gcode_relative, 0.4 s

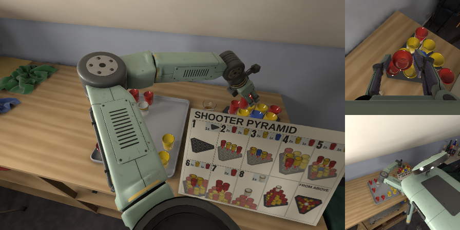R 802 -188 131, 40 -51 -76, -79 -62 0, 57. Base. Head 12 48. Camera 233 16 584, 66 14 -74, 21 -98 0

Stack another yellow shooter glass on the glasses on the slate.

G91 G1 X-20.3 Y26.4 Z30.4 A0.9 B0.7 C-3.3 S57.1
